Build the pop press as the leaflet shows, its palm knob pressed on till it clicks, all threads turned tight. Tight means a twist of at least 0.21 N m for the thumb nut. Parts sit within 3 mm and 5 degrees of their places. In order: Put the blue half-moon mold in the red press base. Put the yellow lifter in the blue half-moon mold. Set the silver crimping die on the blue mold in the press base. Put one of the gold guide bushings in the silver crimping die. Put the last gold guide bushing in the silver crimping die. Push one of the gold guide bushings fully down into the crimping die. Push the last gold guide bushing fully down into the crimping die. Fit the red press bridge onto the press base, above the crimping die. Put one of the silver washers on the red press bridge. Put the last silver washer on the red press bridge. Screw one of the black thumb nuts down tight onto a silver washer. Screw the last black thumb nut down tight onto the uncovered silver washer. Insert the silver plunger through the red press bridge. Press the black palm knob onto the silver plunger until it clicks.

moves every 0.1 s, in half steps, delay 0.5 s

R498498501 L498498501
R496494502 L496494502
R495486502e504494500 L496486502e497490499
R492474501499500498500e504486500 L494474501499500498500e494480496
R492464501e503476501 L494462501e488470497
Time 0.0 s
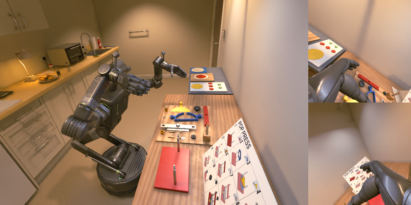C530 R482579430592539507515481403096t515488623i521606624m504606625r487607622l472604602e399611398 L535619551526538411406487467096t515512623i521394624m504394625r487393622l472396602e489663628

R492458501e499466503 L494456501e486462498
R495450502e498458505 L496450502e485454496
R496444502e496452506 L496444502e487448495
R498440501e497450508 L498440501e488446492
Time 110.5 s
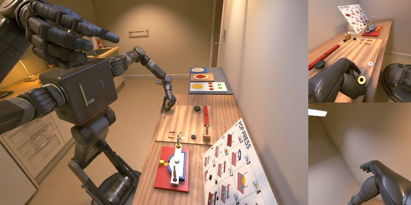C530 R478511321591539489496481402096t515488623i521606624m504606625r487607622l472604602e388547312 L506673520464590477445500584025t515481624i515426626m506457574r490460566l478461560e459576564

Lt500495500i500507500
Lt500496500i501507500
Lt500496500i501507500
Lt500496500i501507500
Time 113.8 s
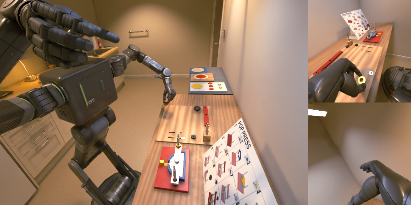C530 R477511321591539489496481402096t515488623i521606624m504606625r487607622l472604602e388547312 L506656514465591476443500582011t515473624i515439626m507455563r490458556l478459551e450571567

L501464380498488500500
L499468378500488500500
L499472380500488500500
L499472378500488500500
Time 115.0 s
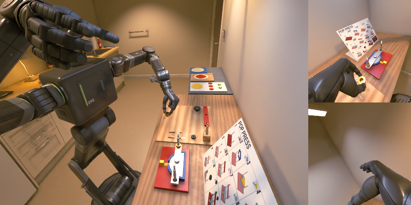C530 R477511320591539489496481402096t515488623i521606624m504606625r487607622l472604602e388547312 L505635446471591469426500567011t515473624i515439626m507455563r490458556l478459551e483576552

L497488380500488500500e551518366
L497490380498488500500e539514369
L497494380498488498500
L497498378500490498500
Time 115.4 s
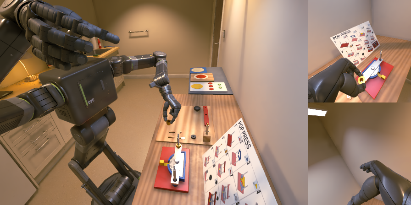C530 R478511320591539489496481402096t515488623i521606624m504606625r487607622l472604602e388547312 L506631421474591467421500561011t515473624i515439626m507455563r490458556l478459551e501582532

L499502382500488498500
L498512396498490500500
L497524414498490500500e490516410
L500536452
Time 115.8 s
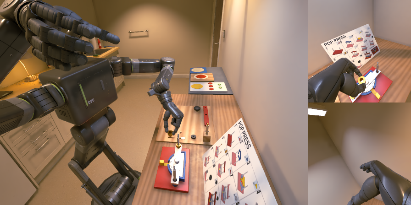C530 R478511320591539489496482402096t515488623i521606624m504606625r487607622l472604602e388547312 L506629397476591465416499554011t515473624i515439626m507455563r490458556l478459551e512585506

L499540480
L500530500
L500512504
hold
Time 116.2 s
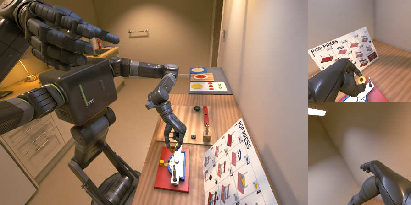C530 R478511320591539489496482402096t515488623i521606624m504606625r487607622l472604602e388547312 L506630373479591463412500548011t515473624i515439626m507455563r490458556l478459551e513589481

hold
hold
hold
hold
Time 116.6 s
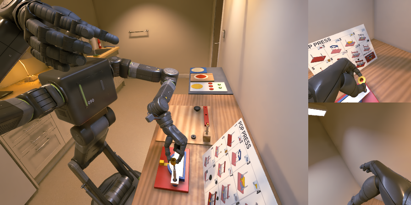C530 R477511320591539489496482402096t515488623i521606624m504606625r487607622l472604602e388547312 L506637366480591463411499546011t515473624i515439626m507455563r490458556l478459551e512592474

L500496508
hold
hold
L498498504
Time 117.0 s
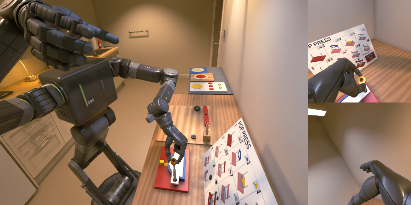C530 R477511320591539489496482402096t515488623i521606624m504606625r487607622l472604602e388547312 L506638366480591462411500546011t515473624i515439626m507455563r490458556l478459551e512592474

hold
hold
L500506502
L502516500
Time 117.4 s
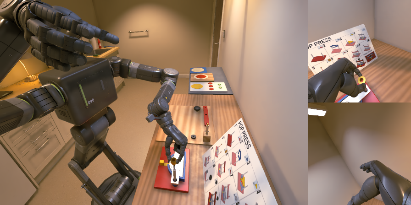C530 R477511320591539489496482402096t515488623i521606624m504606625r487607622l472604602e388547312 L506637367480591462411500546011t515473624i515439626m507455563r490458556l478459551e512592474

L502520500
L500516502
hold
L500502504
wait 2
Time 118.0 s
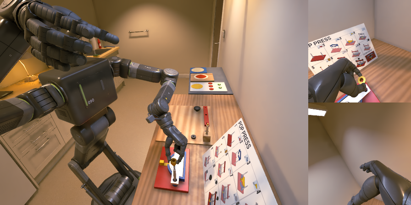C530 R477511320591539489496482402096t515488623i521606624m504606625r487607622l472604602e388547312 L506639367480591462411500546011t515473624i515439626m507455563r490458556l478459551e511593474

L500514502
L500530500
L498536500
L498524500
Le500500498
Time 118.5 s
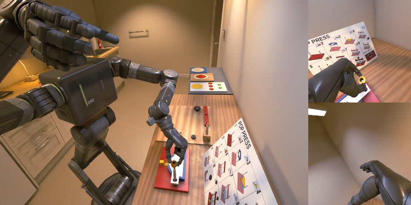C530 R477511320591539489496482402096t515488623i521606624m504606625r487607622l472604602e388547312 L506642367480591462411500546011t515473624i515439626m507455563r490458556l478459551e511595474

L500502502
hold
hold
hold
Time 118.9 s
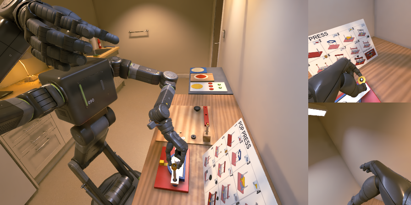C530 R477511320591539489496482402096t515488623i521606624m504606625r487607622l472604602e388547312 L506646366480591462411500546011t515473624i515439626m507455563r490458556l478459551e510598474

L498522504
L498548504
L498568504
L498564504
L496552506e488526496
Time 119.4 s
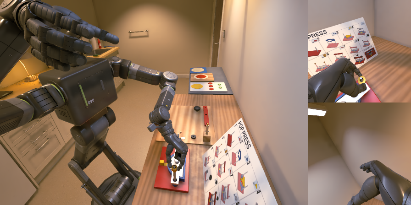C530 R477511320591539489496482402096t515488623i521606624m504606625r487607622l472604602e388547312 L506648366480591462411500546011t515473624i515439626m507455563r490458556l478459551e510598474

L496538508e494514498
L498520506504498506500e498502496
L500508504506498510500e500496494
L498500504500500498500e498502500
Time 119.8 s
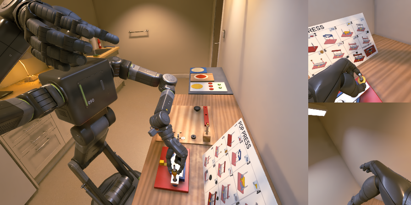C530 R477511320591539489496482402096t515488623i521606624m504606625r487607622l472604602e388547312 L506656366480591462411500546011t515473624i515439626m507455563r490458556l478459551e508602474

L496500506493500484500e494516506
L498502504496500494500
L500502502506500512500
L502502502504500508500
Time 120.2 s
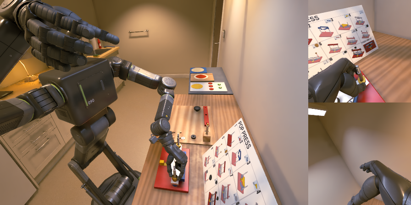C530 R478511320591539489496482402096t515488623i521606624m504606625r487607622l472604602e388547312 L506665367479591463411499546011t516472624i515437626m507455563r490458556l478459551e507606473

L498502504496500492500
L496500504496500490500
L498498504500500500500e502494498
L500498502
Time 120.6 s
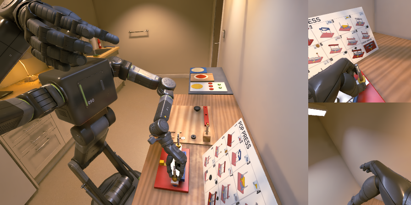C530 R477511320591539489496482402096t515488623i521606624m504606625r487607622l472604602e388547312 L506665367483591461411502546011t516472624i515437626m507455563r490458556l478459551e506607474

hold
hold
hold
Lt500492498i502510497
